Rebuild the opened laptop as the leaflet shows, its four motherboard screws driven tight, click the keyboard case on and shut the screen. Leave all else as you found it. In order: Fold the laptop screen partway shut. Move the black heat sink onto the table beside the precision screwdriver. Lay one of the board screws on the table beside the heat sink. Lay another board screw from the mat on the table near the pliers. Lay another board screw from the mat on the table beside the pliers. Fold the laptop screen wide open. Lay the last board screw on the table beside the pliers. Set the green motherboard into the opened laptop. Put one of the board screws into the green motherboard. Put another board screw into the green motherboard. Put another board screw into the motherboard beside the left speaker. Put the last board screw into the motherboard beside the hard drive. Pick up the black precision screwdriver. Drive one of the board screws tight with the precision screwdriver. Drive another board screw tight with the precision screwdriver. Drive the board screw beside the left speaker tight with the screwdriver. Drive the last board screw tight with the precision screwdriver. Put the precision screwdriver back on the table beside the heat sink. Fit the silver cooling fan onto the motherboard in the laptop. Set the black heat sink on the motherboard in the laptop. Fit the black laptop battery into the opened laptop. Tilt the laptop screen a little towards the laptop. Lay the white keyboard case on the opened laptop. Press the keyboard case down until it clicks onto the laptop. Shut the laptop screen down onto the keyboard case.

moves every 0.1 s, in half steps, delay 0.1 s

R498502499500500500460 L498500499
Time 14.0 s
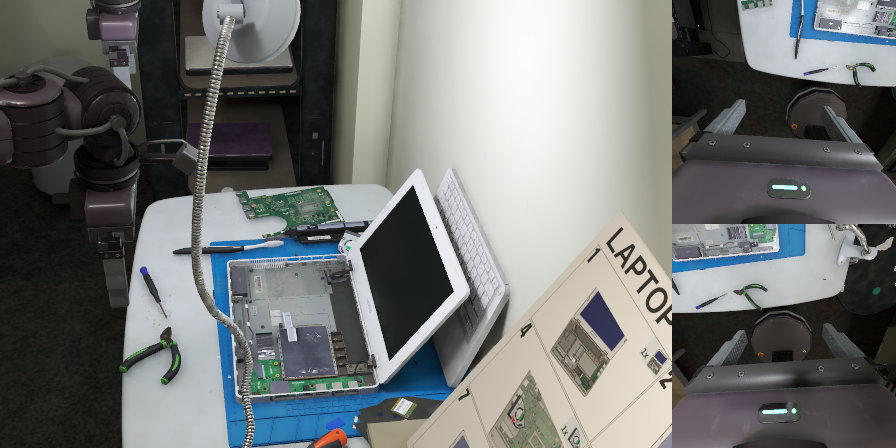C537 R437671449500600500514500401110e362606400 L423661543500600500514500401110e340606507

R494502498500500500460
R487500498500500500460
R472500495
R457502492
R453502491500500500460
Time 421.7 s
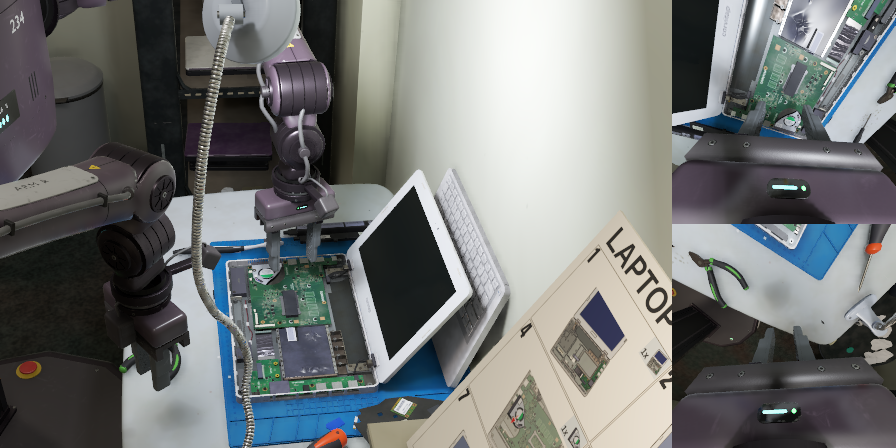C537 R445707440500600501567500426026e409614383 L486716513498600495414496449052e464624584

L503494538496464502500
L501494536498464502500e485494534
Re496494498 L501496536498464504500e481492534
L503494536496464504500
L503494538496464502500
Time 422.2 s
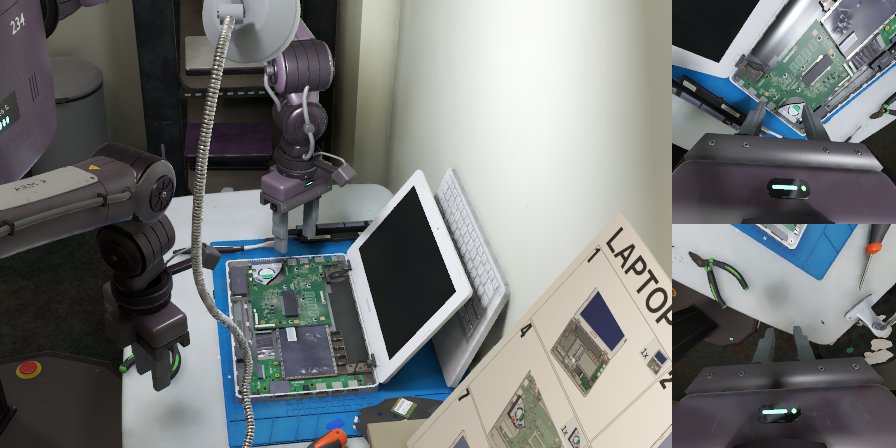C537 R445707440500600501567500426026e409613383 L487714523498600492437492423052e459624594

L503494538498464502500
L503494538498464502500
L503494536496464502500
L501494538496464502500
L501496538496464504500
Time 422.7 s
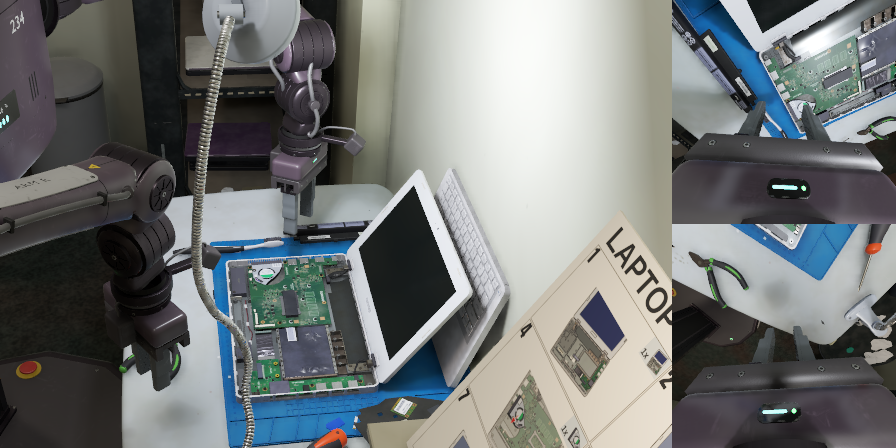C537 R445707440500600501567500426026e409613383 L488712532499599488464489407052e453625602

L503496538496464504500
L505494536498464502500
L507496536498466502500
L513502536496468502500
L529512533498474502500e494496506
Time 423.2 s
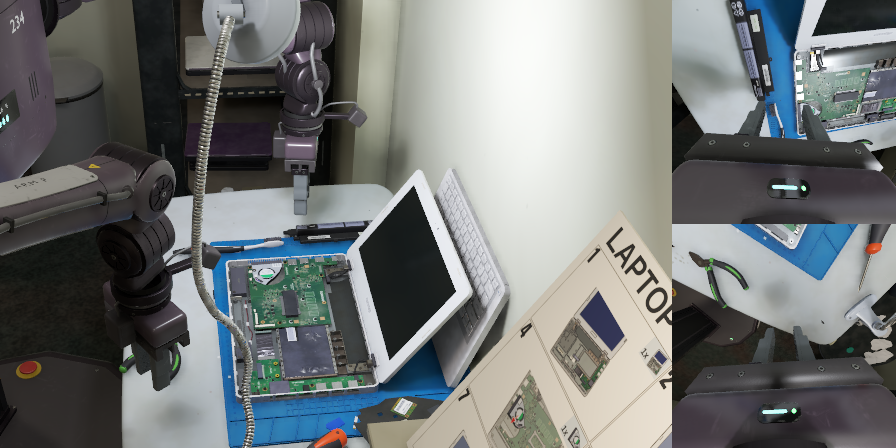C537 R445707440500600501567500426026e409613383 L489711543501599486499486401052e446625610

L545520527498482500500e508498494
L562530523498488500500e518504482
L570540519
L568540517500498500500
L556534513
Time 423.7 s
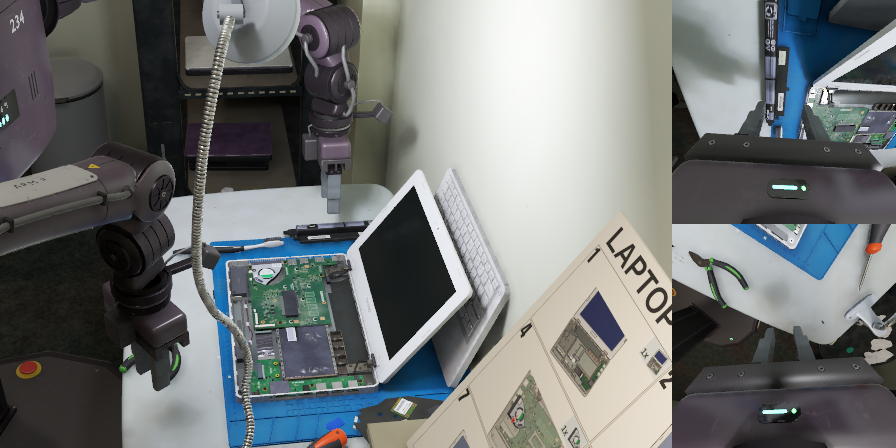C537 R445707440500600501567500426026e409613383 L505718550503599484515484402052e450628606

L540522509
L524514506
L510506504
L502504502
hold
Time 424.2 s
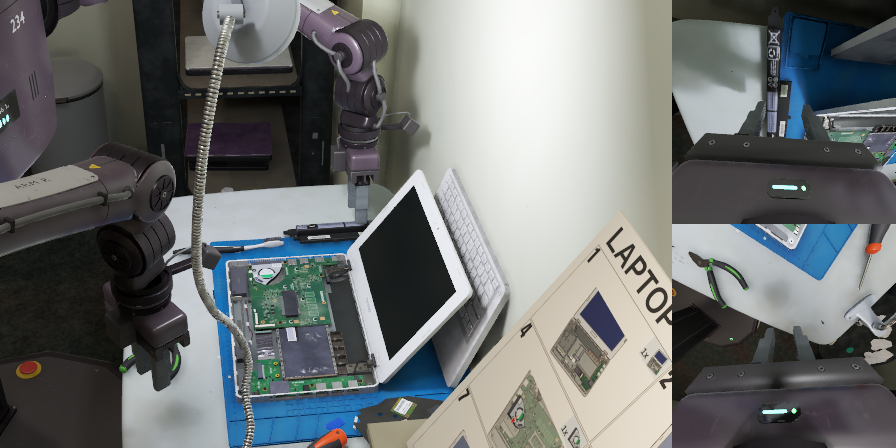C537 R445707440500600501567500426026e409613383 L513722552503599484515484402052e453629602

hold
L498508502
L498518504500498500500
L498530504
L500536504500498500500
L500534504
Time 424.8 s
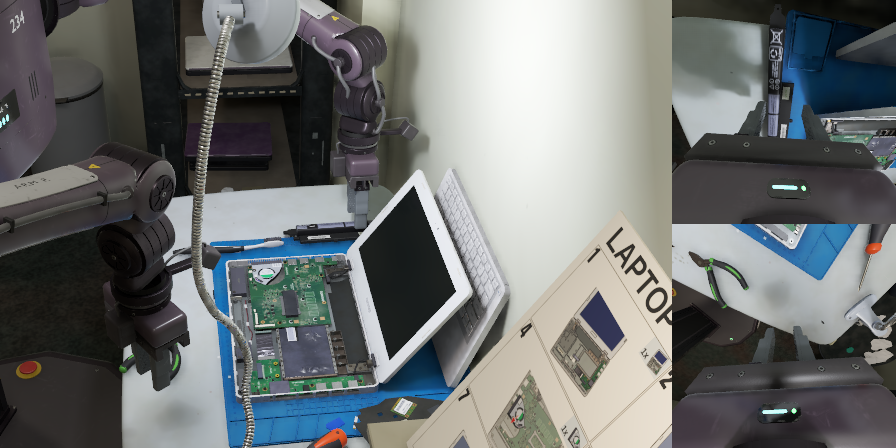C537 R445707440500600501567500426026e409613383 L513726552503599484516484403052e454631601

L498528504
L498518502
L498512502
L500506502
hold
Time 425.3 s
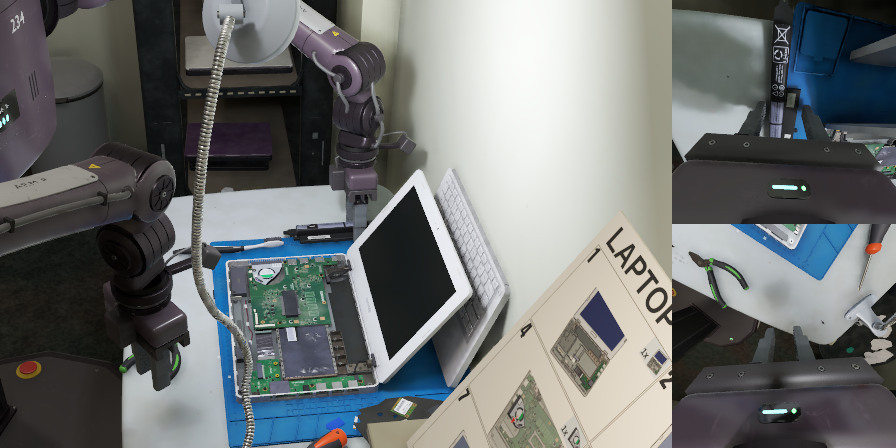C537 R445707440500600501567500426026e409613383 L513732553503599484517484403052e454633600

hold
L500500500500500500495
hold
L500502502
hold
hold
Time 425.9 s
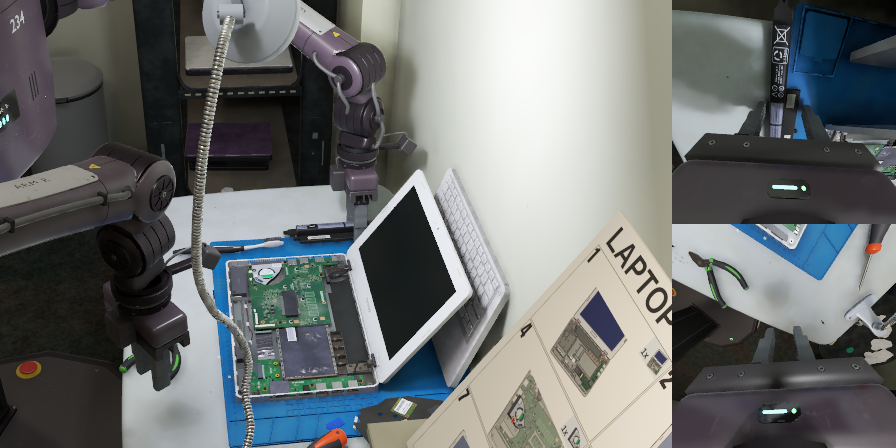C537 R445707440500600501567500426026e409613383 L513732553503599485517484403052e454633600

L498502502500500500495
hold
L500502502500500500495
hold
L500502502500500500495
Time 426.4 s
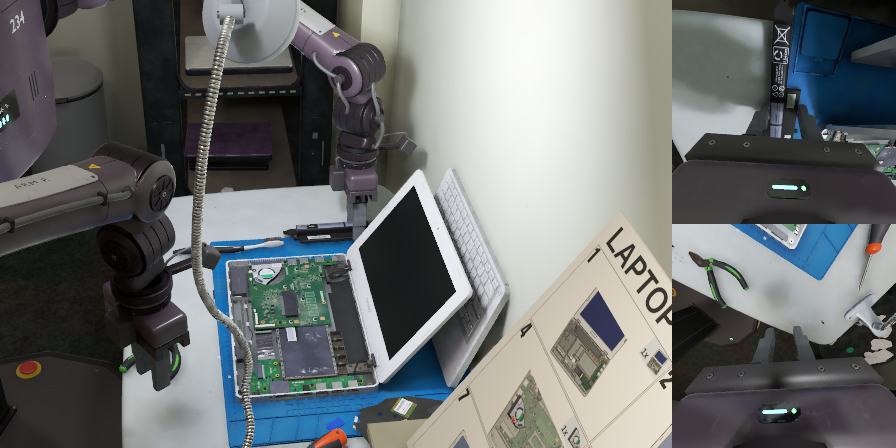C537 R445707440500600501567500426026e409613383 L513732553503599485517485403040e454633600

hold
hold
hold
hold
hold
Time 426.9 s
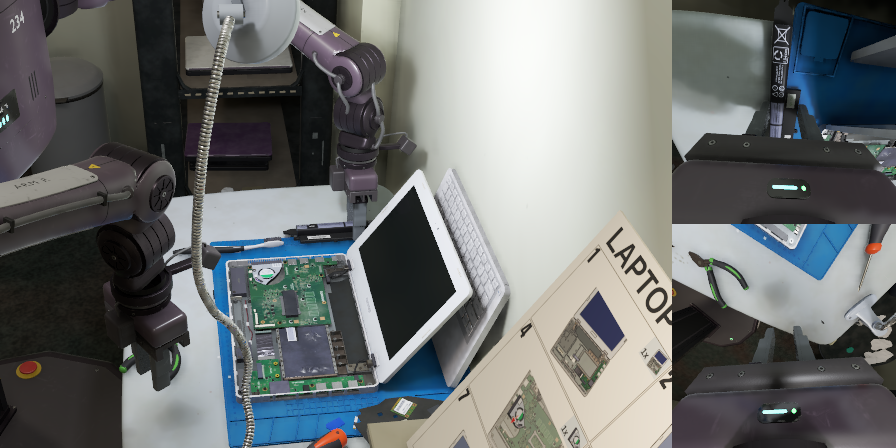C537 R445707440500600501567500426026e409613383 L513732553503599485517485403039e454633600

hold
hold
L500496500
L498488500
L496474500e496480508
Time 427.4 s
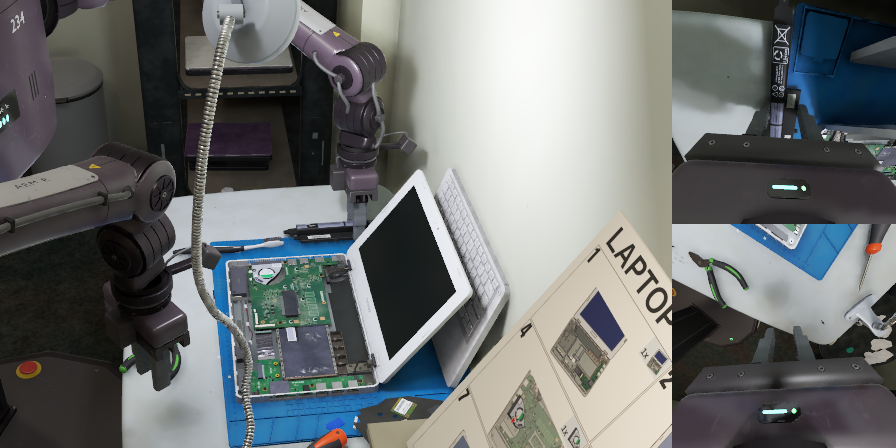C537 R445707440500600501567500426026e409613383 L513732553503599485517485403039e454633600

L492464502e494476512
L480456500e488478520
L466452499e481478528
L446452495
R500500502500500500530 L430454493
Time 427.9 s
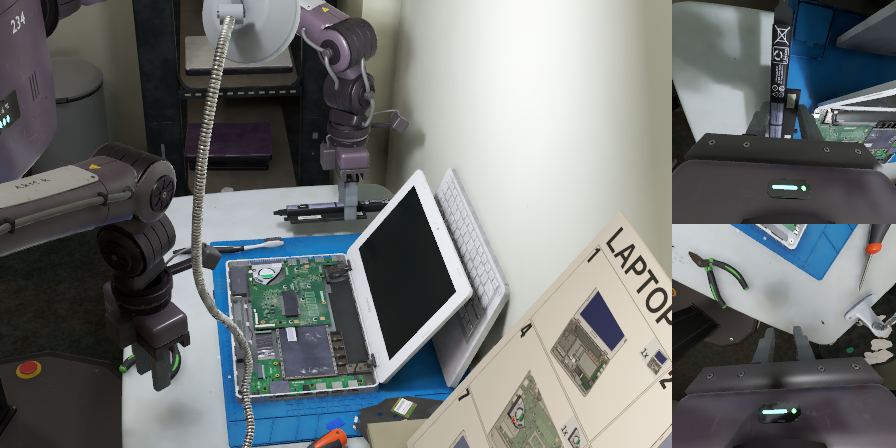C537 R445707440500600501567500426026e409613383 L507720552503599485517485403039e451628605

R500500506500498498500 L422458492
R500500510504498496500 L420464490498502498500
R502498518510496494500 L428472487494506494500
R501498528516494490500 L442476485490510492500
R503496536520492486500 L458482481486514488500
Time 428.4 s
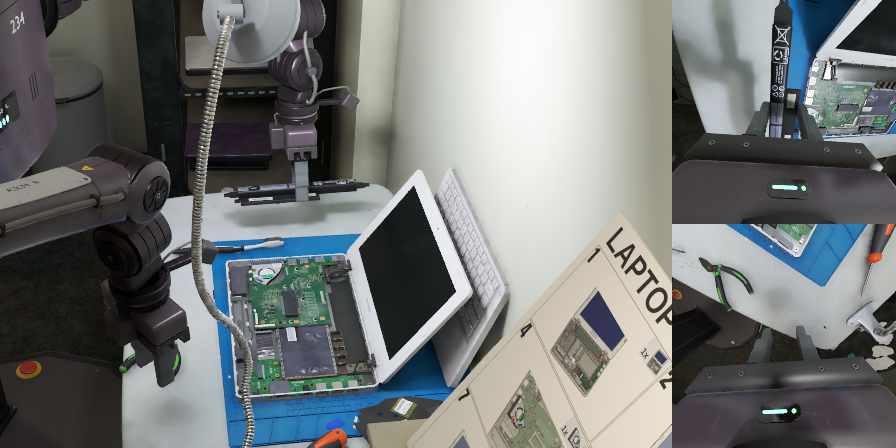C537 R445707443503600506569502428042e407614381 L487710548506598482513482403039e439626616

R505494542524492482500 L470486479482518484500
R503494546528492483500 L478488478480520482500
R503492548530490483500 L484490478480522480500
R505492550530488481500 L486492478480522480500
R505492550530490481500 L484492478478522480500
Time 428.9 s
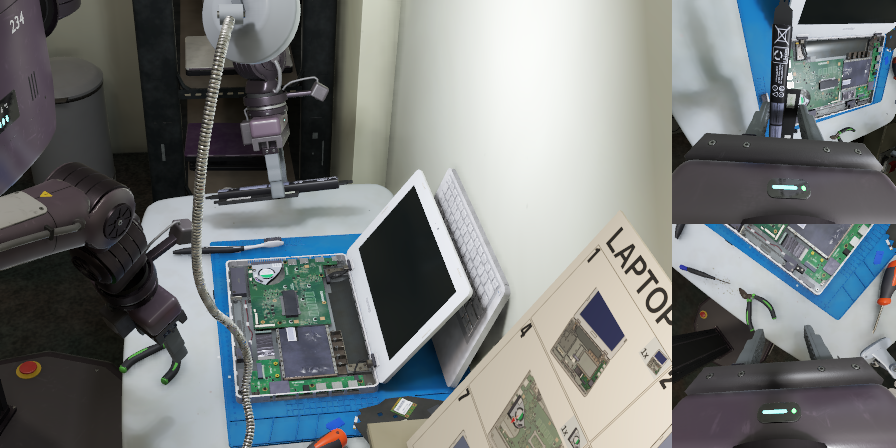C537 R446704457518592535577509437056e393620375 L479705541519591462488464408039e423626625

R503490548528490483500 L484490476478522480500
R503490546528490483500e462514491 L484490476480522480500
R505492548530490481500e466512491 L484490478480522480500
R503490548530490481500 L482490478478522480500
R501490548530490483500 L482488478478522480500
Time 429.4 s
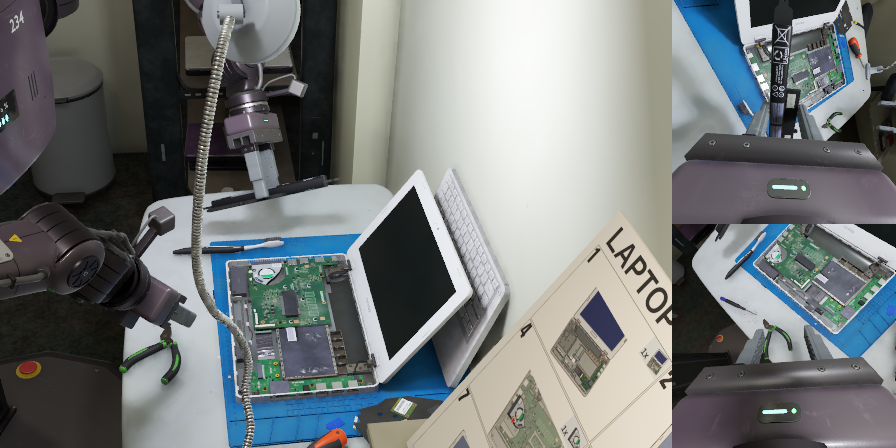C537 R447701469527576559584511447056e385624372 L475702535525578443463453420039e413626629

R501490548530488483500 L482490478480520480500
R503488544530490481500 L482490478480520480500
R503488544528490483500 L480490478478522480500
R501490546528490483500 L482488478478522480500
R501490546530490483500 L482490480480522480500
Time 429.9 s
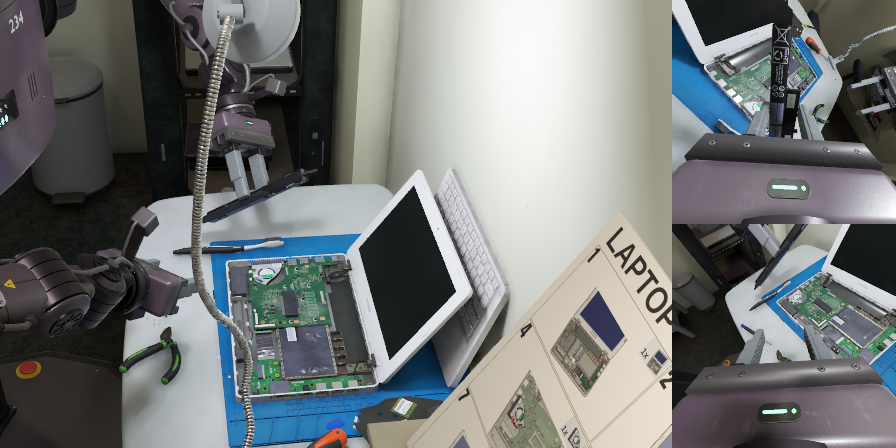C537 R447698481531551580591510459056e383630372 L470699528525560424438450440039e406625630

R501488544530490483500 L480488478480522480500
R501486544528490481500 L480488478480522482500
R501488542528490481500 L480490480480522480500
R501490540528490483500 L480490480478522480500
R499490534524492486500e530526515 L480488480478522480500
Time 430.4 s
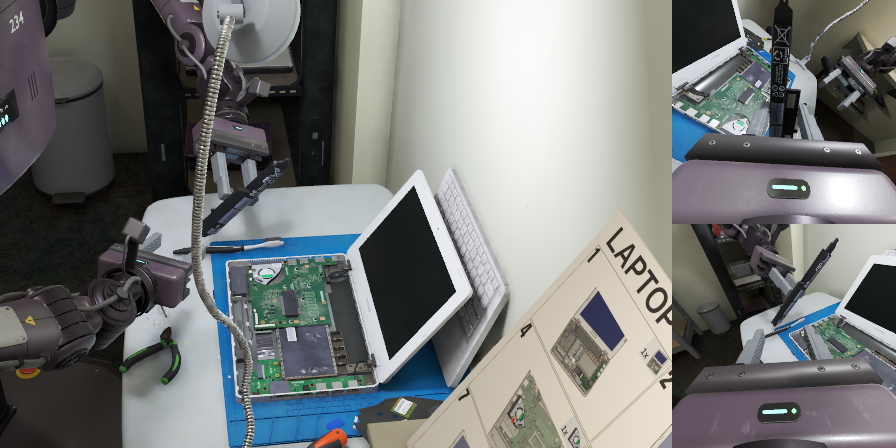C537 R447694493528521594595504470056e390638375 L465695521518540410418455464039e407625630

R499492528518494488500 L478488480480522480500
R500496520512496492500 L478488480480520480500
R500500512508498496500 L478490480480520482500
R502500506 L478490482480522480500
L478488482478522480500
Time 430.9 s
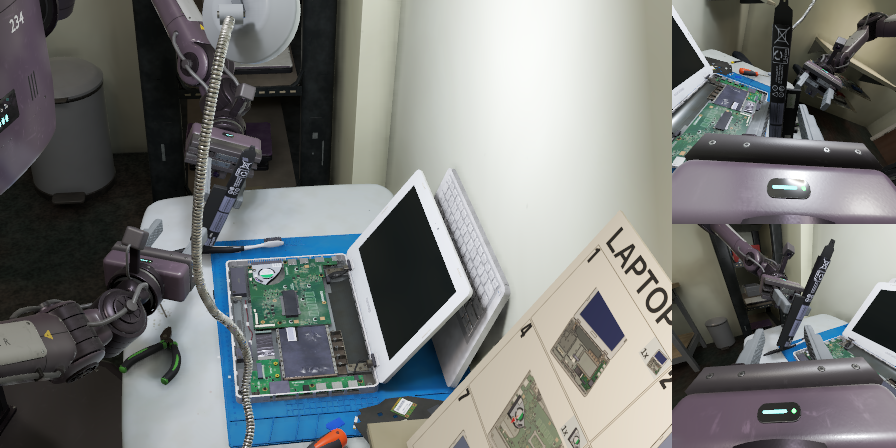C537 R447692498525505597597500475056e396644378 L459691515504519402405469490039e413627628

R500502502 L476488482478522480500
L476490482480522480500
L478490484480520480500e536510485
L480490486480520482500
L482490488484518484500
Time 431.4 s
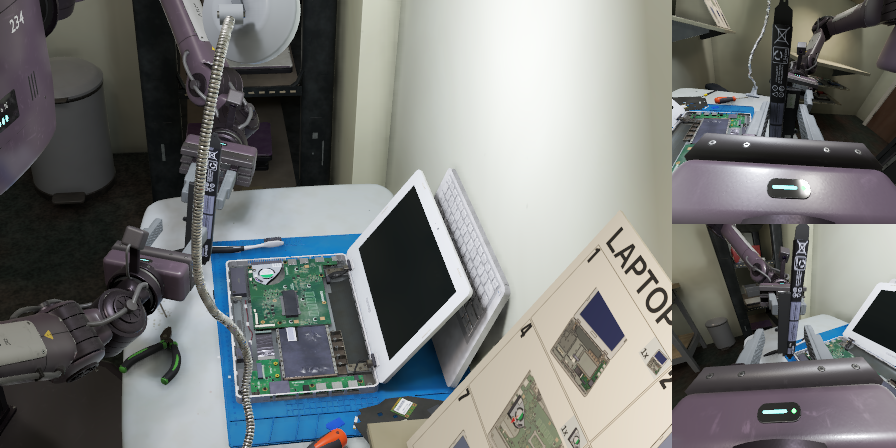C537 R447692499525505597597500475056e396644378 L452687510485501401402489515039e423631625

L484494490488514488500
L490498494490508492500
L494500496494506494500
hold
hold
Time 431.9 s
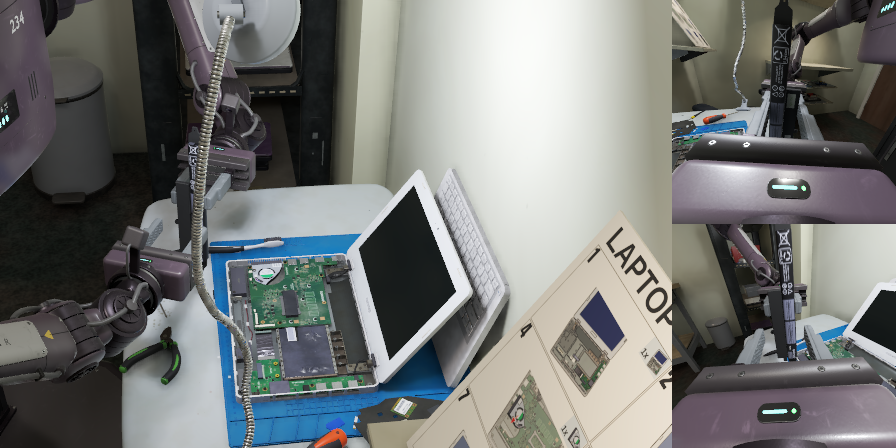C537 R447692499525505597597500475056e396644378 L449686507475495403403501525039e429634622

hold
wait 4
R504502506
R506504514
R508504524
R507504530502498498500
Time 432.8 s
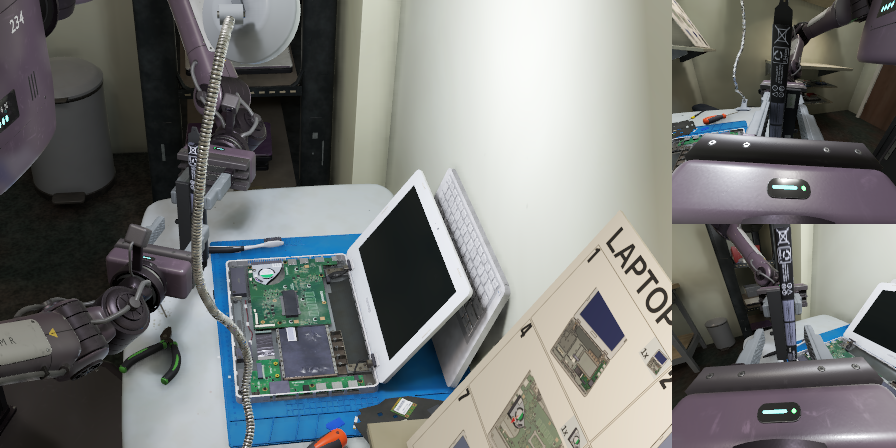C537 R448692501525505597597500475056e397645379 L449686507475495403403501525039e429633622

R507504532
R507504530500500500500
R506504522
R504504514
R504504508
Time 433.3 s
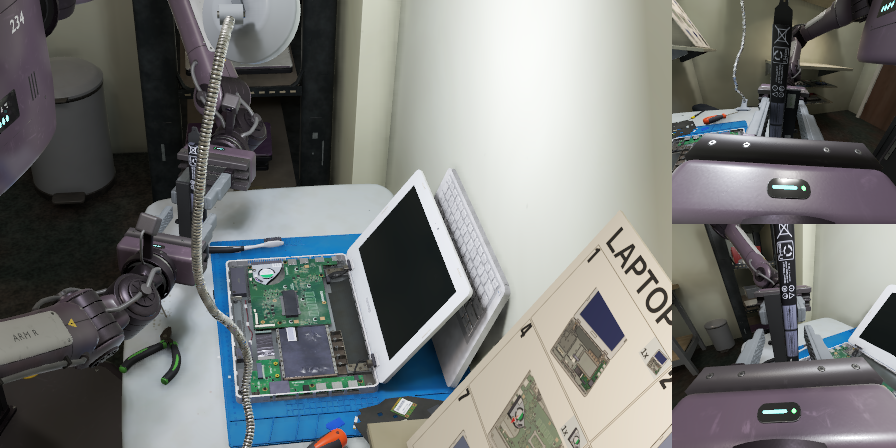C537 R449692508525504597597500475056e403649383 L449686507475495403403501525039e429633622

R502502504
R500502502
hold
R500502502500500500493
hold
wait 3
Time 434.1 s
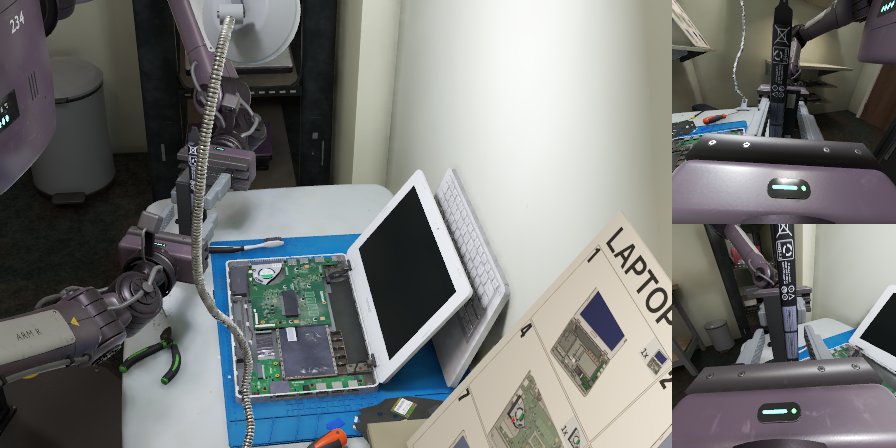C537 R450692508525504597597500475056e403649383 L449686507475495403403501525039e429633622

R500504500500500500493
hold
R500502502498500500493
hold
R500502502500500500500
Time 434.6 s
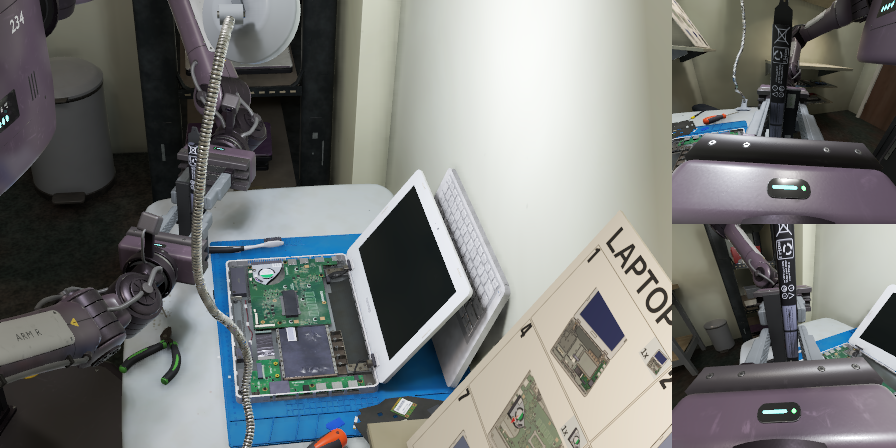C537 R450692508525505597597500475040e403649383 L449686507475495403403501525039e429634622

R500502502500500500493
hold
hold
L500502502500500500516
hold
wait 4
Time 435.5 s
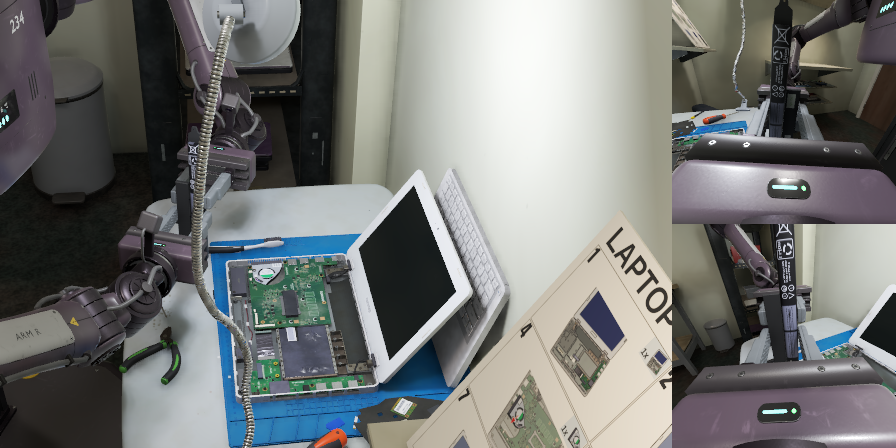C537 R449692508525505597597500475040e403649383 L449686507475495403403501525039e429633622

hold
hold
hold
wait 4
L504502510
L508504524500500500495
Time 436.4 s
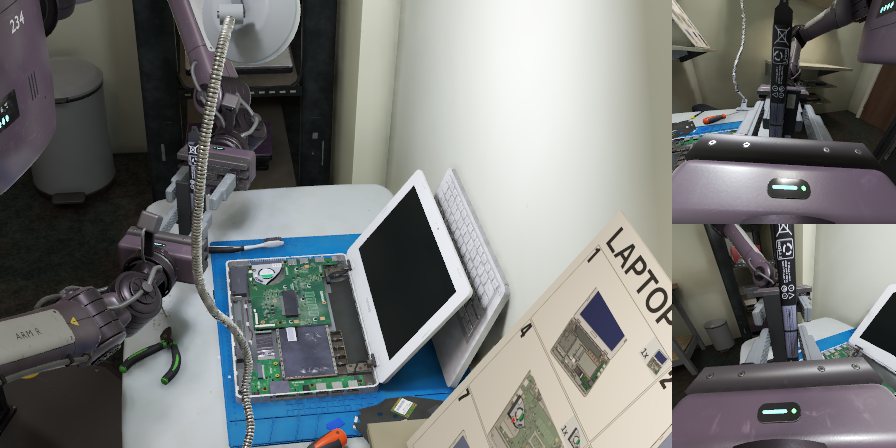C537 R449692508525505597597500475040e403649383 L449686508475495403403500525055e428633622

L511506542
L515506558
R502502502 L519506566508500498500
R504502502498500500500 L523510566518500496500
R508504500494500500500e508484498 L523514558530500491495
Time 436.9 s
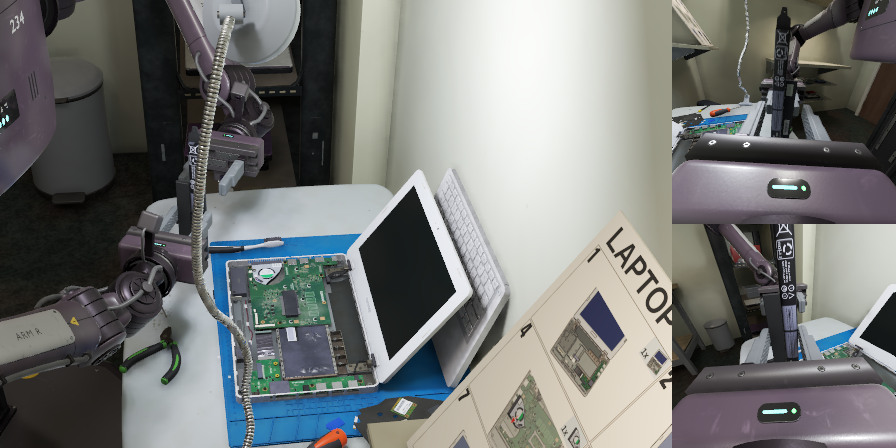C537 R450693508525505597597500475040e403649383 L453687522475500403403500525050e419629626

R516508496488498500500 L523516550544500487500
R528512495480496500500 L521518544554500487495
R538514495472496501500 L519522542562500485500
R544516495468494501500 L521522544564500483495
R546518493466494501500 L521520546564498485500
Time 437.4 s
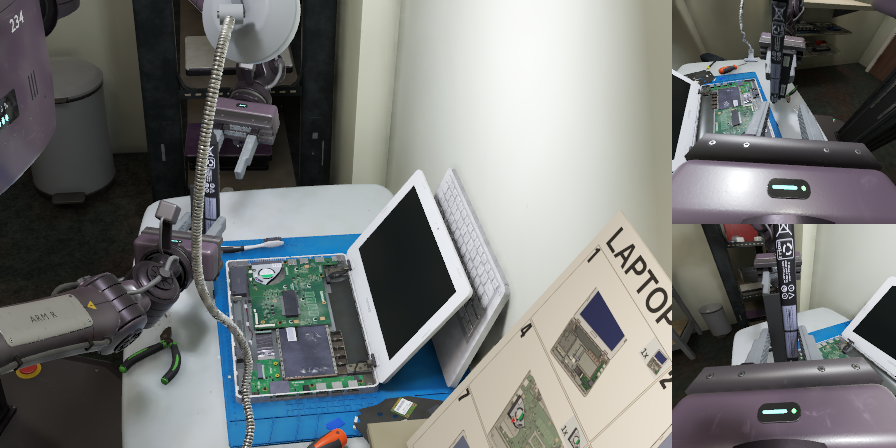C537 R456695507522520595597496478040e408643384 L459691534478542412403500524040e411626629

R546518491466496501500 L521518548564498485495
R546518489466496499500 L523516550564500483500
R548518489464494499500e544448525 L525516551564500485495
R546516489464494501500 L525514549564500485500
R546516489466496501500 L525510549560500481495e562486475
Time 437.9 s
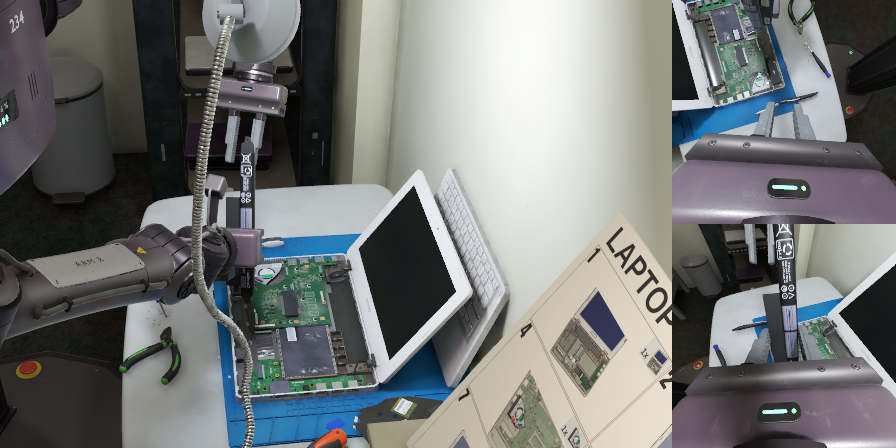C537 R469699505517550585598490486040e419632389 L465694547489587452403500523025e416625628

R546516487466496501500 L527508547554504479500
R546516487464494501500 L531510537542514477495e546482477
R546516487466494501500 L535510527529526473500e524484488
R546514487466494499500 L542506517513538468495
R546514487464494499500 L542508509501548466500
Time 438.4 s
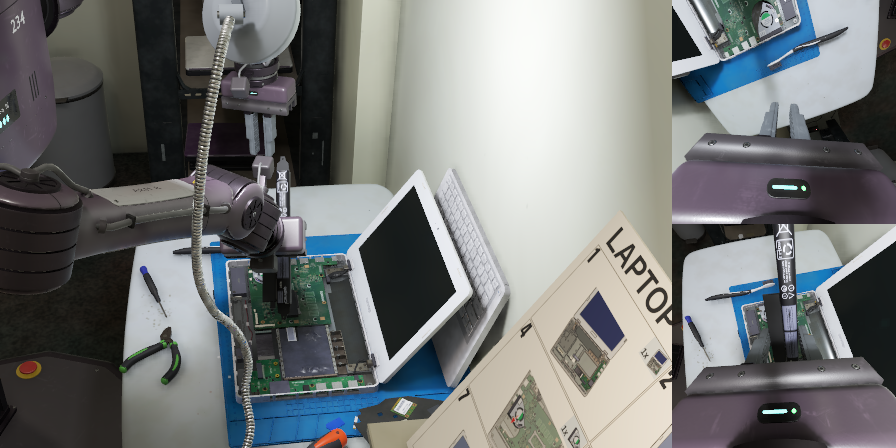C537 R482704501513576564599488495040e431620402 L473696558508600495406509534015e429621623

R544514487464496499500 L542510507497554466497
R544512487466496499500 L544508503495554466500
R546512485466494501500 L544506501495554464497
R546512485466494501500 L544504501495556464500
R546510487466496499500 L544504501495556466500
